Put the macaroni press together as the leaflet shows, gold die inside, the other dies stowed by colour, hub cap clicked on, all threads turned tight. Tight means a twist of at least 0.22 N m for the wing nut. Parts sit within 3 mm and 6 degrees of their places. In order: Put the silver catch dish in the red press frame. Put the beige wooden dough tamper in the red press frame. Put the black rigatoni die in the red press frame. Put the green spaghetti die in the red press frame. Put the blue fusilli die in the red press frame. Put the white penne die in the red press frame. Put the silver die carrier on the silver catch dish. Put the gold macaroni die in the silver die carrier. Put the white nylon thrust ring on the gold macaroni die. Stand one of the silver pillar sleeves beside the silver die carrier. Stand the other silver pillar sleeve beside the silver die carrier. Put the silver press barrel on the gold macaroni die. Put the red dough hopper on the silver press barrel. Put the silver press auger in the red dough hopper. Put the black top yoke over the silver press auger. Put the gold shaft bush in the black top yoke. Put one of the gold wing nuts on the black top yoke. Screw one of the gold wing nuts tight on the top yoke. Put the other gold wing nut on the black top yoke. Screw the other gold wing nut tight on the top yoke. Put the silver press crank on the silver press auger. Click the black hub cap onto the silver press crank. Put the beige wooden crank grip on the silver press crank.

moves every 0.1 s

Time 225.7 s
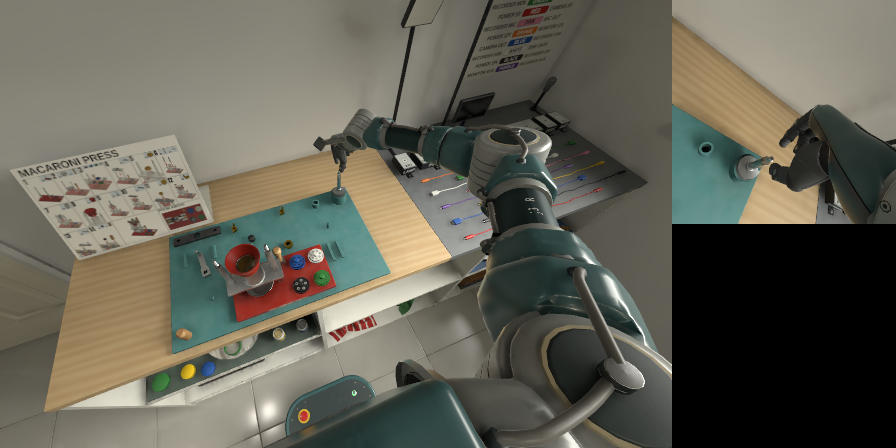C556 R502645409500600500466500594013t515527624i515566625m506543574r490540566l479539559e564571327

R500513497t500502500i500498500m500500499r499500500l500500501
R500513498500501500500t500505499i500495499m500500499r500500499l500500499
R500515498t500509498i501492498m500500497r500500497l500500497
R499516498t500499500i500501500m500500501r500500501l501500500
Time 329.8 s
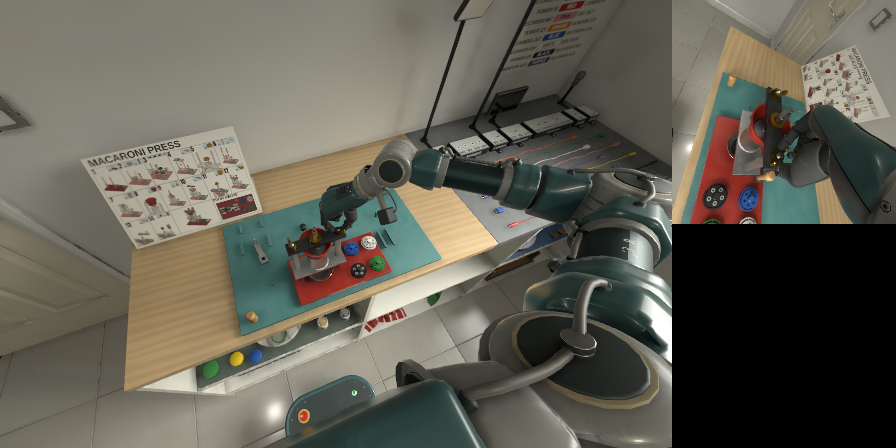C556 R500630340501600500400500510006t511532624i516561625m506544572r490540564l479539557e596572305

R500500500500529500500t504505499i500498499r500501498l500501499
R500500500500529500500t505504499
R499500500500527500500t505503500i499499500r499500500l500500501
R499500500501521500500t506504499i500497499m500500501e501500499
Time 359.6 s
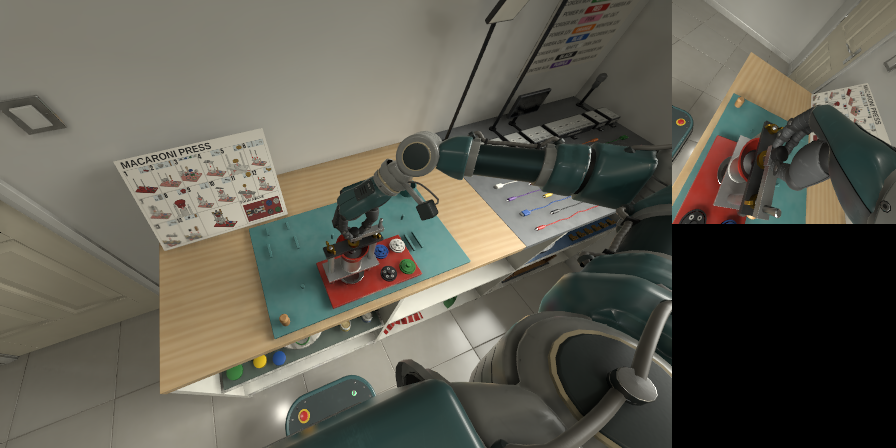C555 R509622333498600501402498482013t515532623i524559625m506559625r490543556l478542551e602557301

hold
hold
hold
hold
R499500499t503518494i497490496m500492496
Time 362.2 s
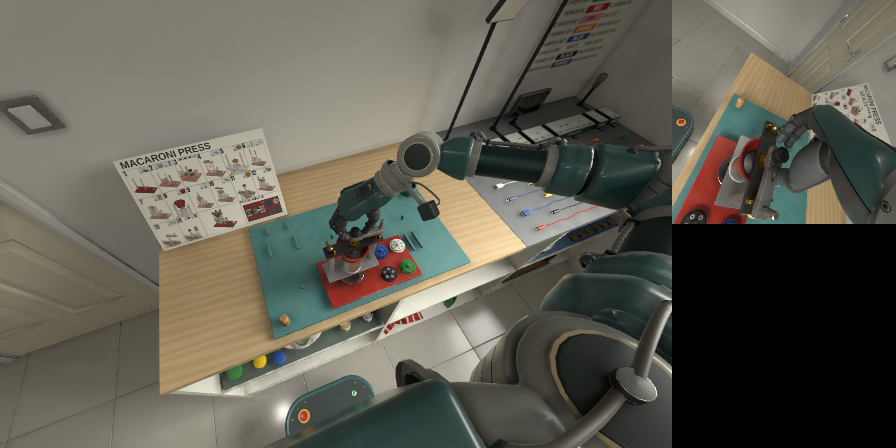C556 R509622332498600501402498482032t515523625i524570625m506571625r490541564l479538557e603557300

R499489499r500500502
R496483497
R491477492l500501501
R483483486500501499500t500501500
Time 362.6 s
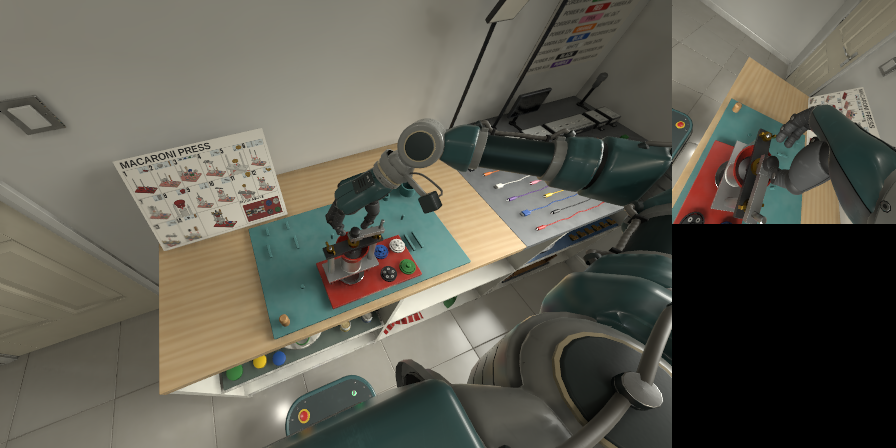C556 R507615330498600501402499482034t515522624i524571625m507571625r490541566l479539559e603556300

R474498479500503499500
R467514475500505500500
R465526473500507500500
R466532473500507500500
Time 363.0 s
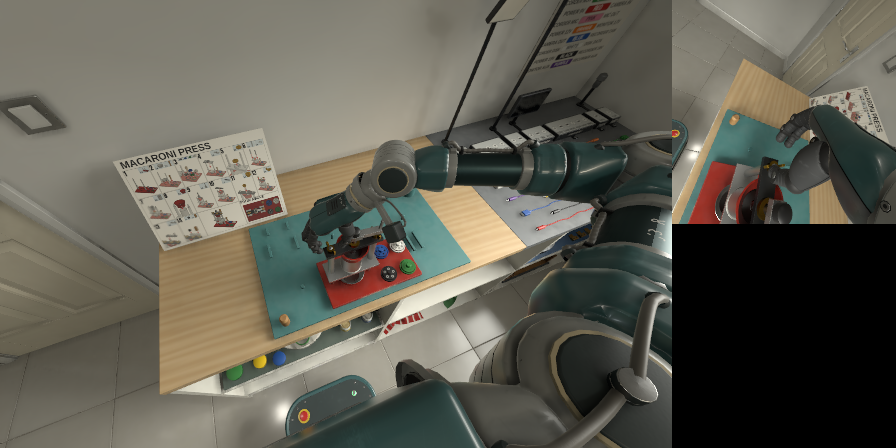C556 R494622321500600501400500491033t515523624i524571625m507571625r490541566l479539559e597559307

R467534473500507500500e476516521
R468536474500507500500e472520521
R468537474500507500500
R469538475500507500500
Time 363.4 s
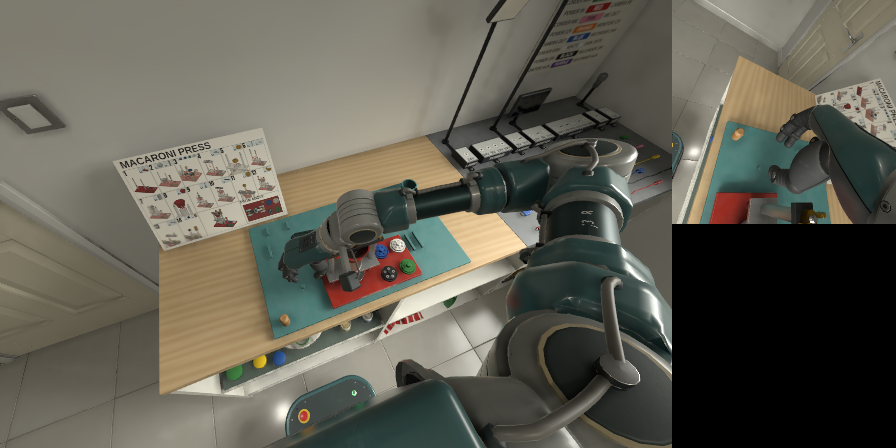C556 R480637311500600501400500501033t515523624i524571625m507571625r490541566l479539559e585568317

R470539476500507500500
R472541478501507500500
R474543480501507500500
R478544482500507500500
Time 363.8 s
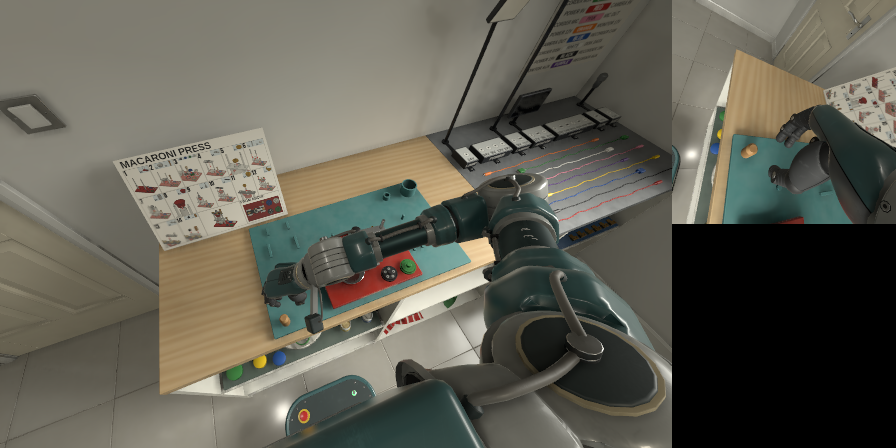C556 R468655303501600501401501511033t515523624i524571625m507571625r490541566l479539559e572586318

R482545485500507500500
R488539490501505500500e486528489
R494529495
R498517498
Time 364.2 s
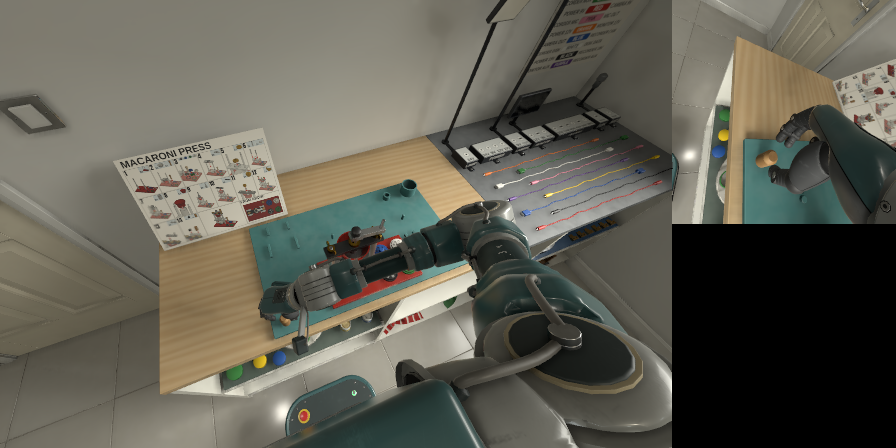C556 R464670300501600501402501517033t515523624i524571625m507571625r490541566l479539559e565599314

R500507499
hold
R500500499
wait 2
R499506500t500501500i500498500m500498500
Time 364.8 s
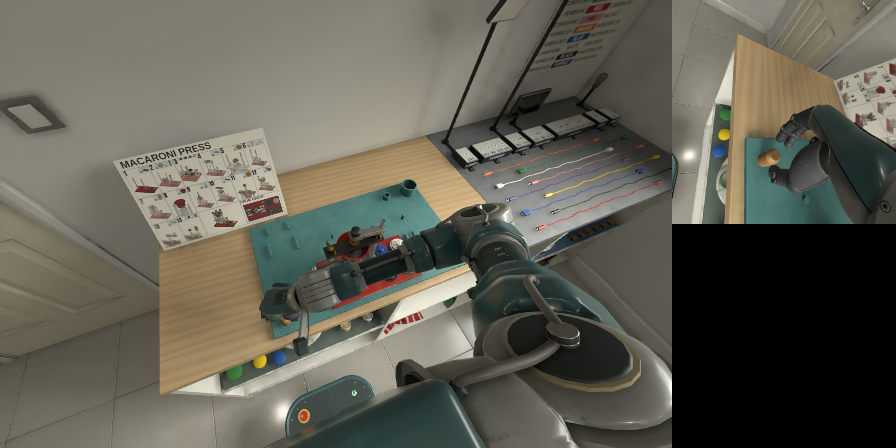C556 R464671300501600501401501517033t515523624i524571625m507571625r490541566l479539559e565599314

R499513500t500504500
R499514500t500501500
R499511499
R500510499500501500500
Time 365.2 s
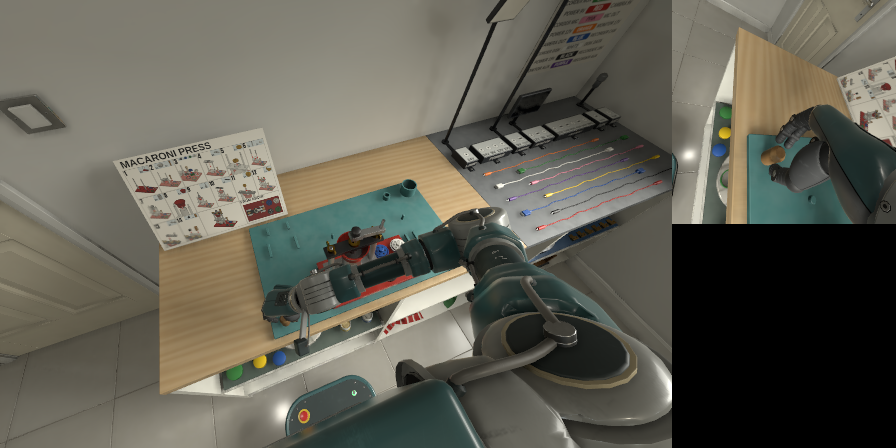C556 R464676300501600501402501517029t515525624i524569625m506569625r490541566l479539559e564602312

R500510499
R500507499500500500500
R499504499
R499502499
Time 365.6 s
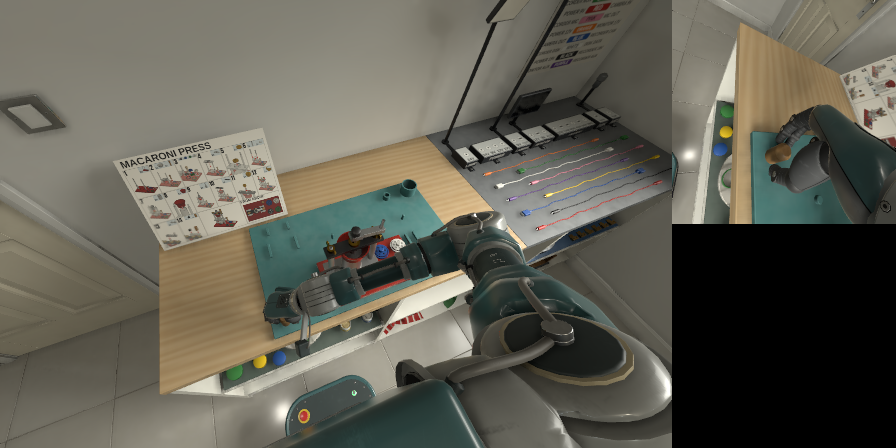C556 R464679300501600501402501518030t515524624i524569625m506569625r490541566l479539559e564603312

hold
hold
Rt500504500i500495500m500495500
hold
Rt500504500i500495500m500495500
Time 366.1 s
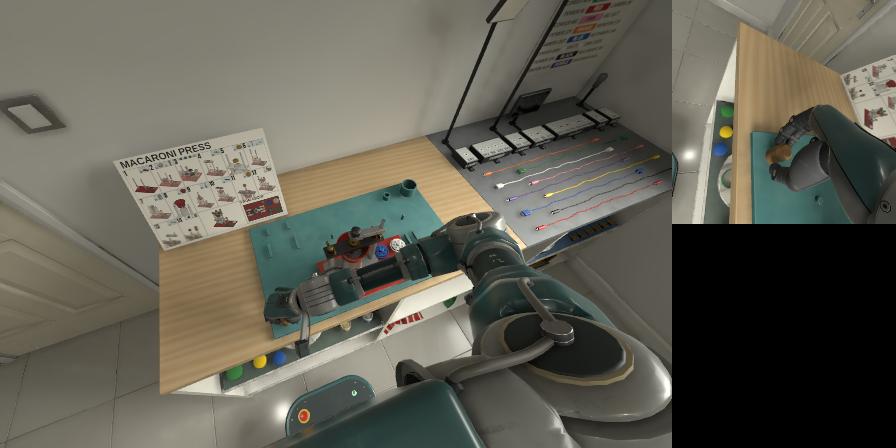C556 R464679300501600501402501518023t515527624i524565625m506566625r490541566l479539559e564603312

R500500499t500504500i500495500m500495500
Rt500504500i500495500m500495500
Rt500500499i500499500m500499500
Rt500507498i499497499m500497498r500500499l500500499
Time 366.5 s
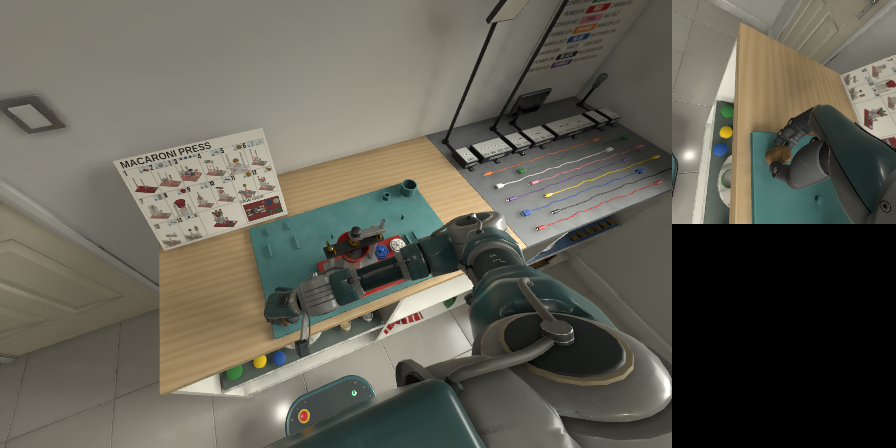C556 R464679300501600501402501518019t515529625i524562626m507562626r490541566l479539559e564603311

Rt501514496i499495498m499495497r500500497l500500497
Rt502517495i499492497m499493496
Rr500500497l501501497
Rt502516495i499491497m500492497r500500497l501501498
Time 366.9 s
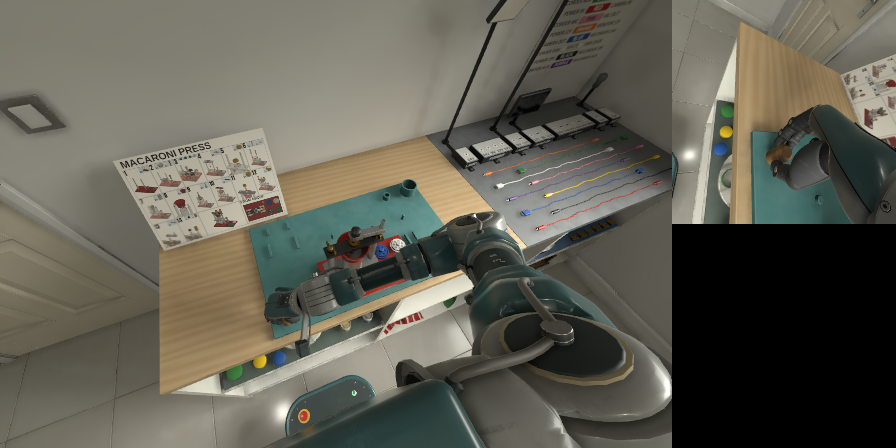C556 R464680300501600501402501518016t515531624i524562625m506562625r490541563l479539556e564603311

Rr500500497l501501498
Rr500500497l500500498
hold
Rr500501497l500500498
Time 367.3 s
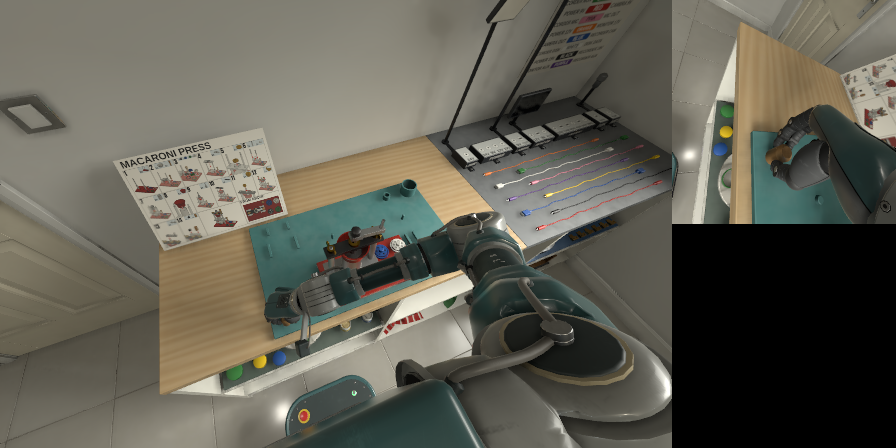C556 R464680300501600501402501518016t515531624i524561625m506562625r490541559l479540553e564603311

R500495499
R500485499
R504473499500498500500r499501498l500501499
R511461500500494500500
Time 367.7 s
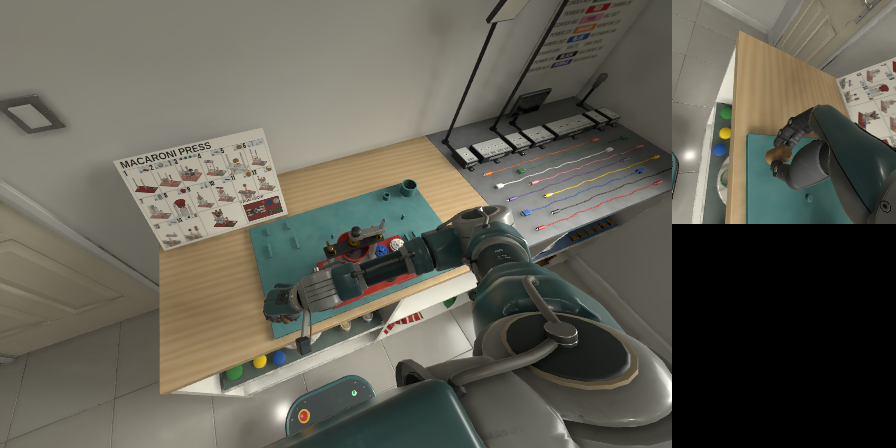C556 R466671300501600501401501515016t515531624i524561625m506562625r490542557l479541552e566600313

R520454501500491500500e521459516
R527454503500488500500
R533457503500487499500
R538461503500486499500
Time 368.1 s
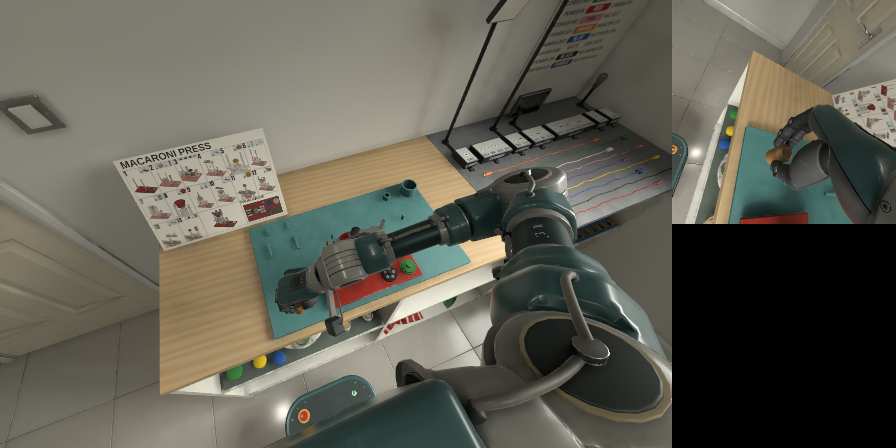C556 R478653301501600502400501498016t515531624i524561625m506562625r490542556l478541551e577582318

R542463505500486499500
R543465507499487500500
R542466510499487500500
R539466515500486499500
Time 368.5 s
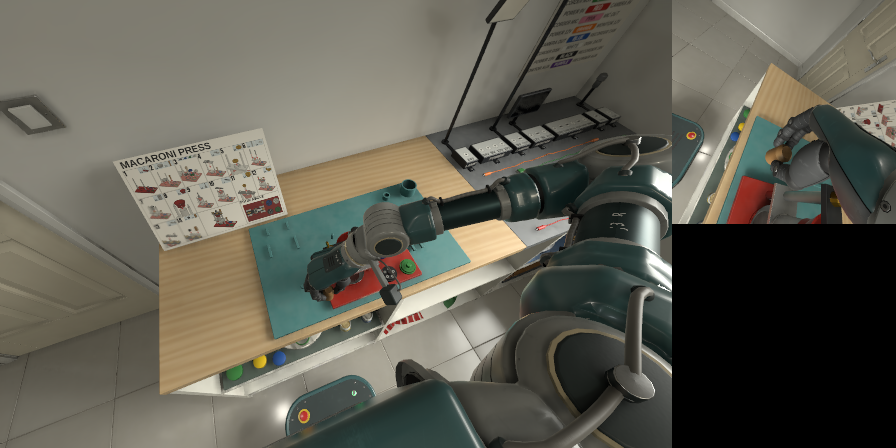C556 R496638305501600502402501478016t515531624i524561625m506562625r490542556l478541551e593562311

R537465519500486499500
R535465523499486500500
R532465527499486500500
R529465532499486499500
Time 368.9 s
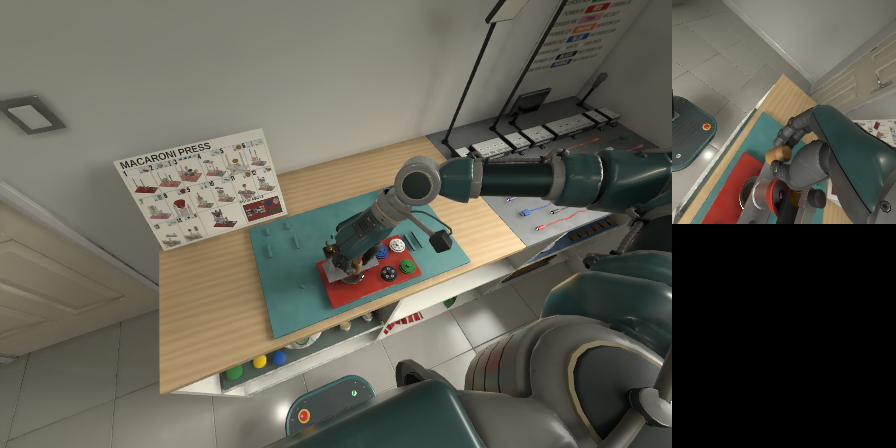C555 R511623315500600501409500458016t515531624i524561625m506562625r490542556l478541551e603554300

R526466535499486499500
R524466537500486500500
R523468537500487500500
R522471535500488499500
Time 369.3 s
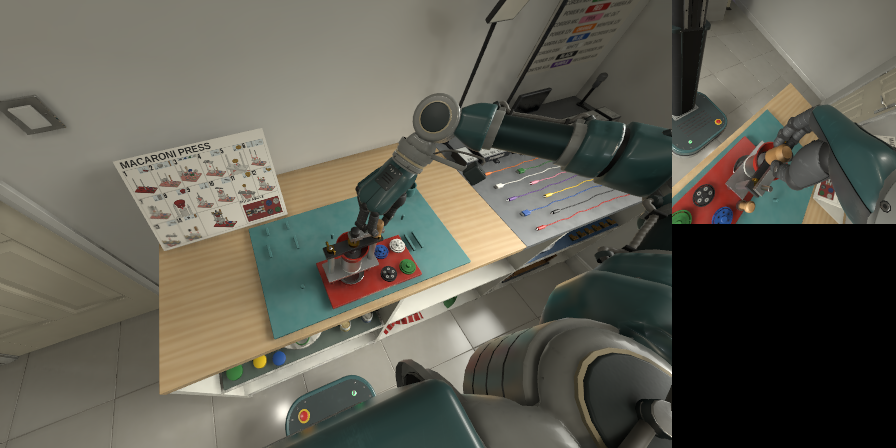C556 R521609330499600500419499441016t515531624i524561625m506562625r490542556l478541551e604552299

R518480529500490499500
R512492520500493499500
R507500510
R503501503500499499500
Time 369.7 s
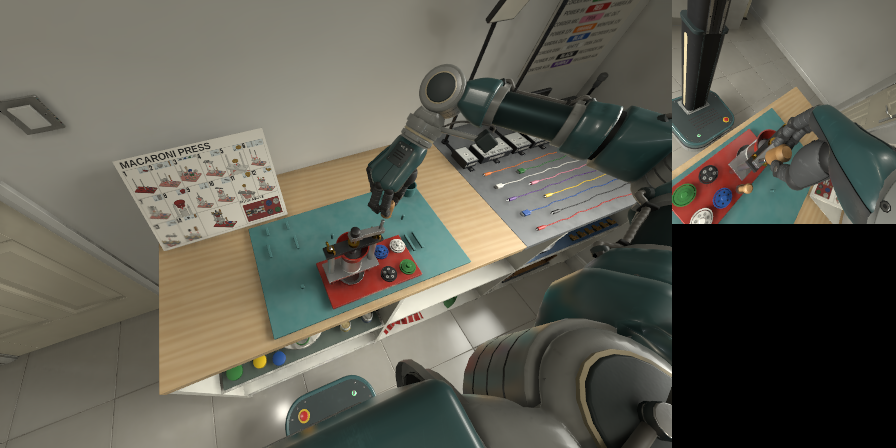C556 R527606337500600500424500435016t515531624i524561625m506562625r490542556l478541551e602551302

hold
hold
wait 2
R499500499
R498500499
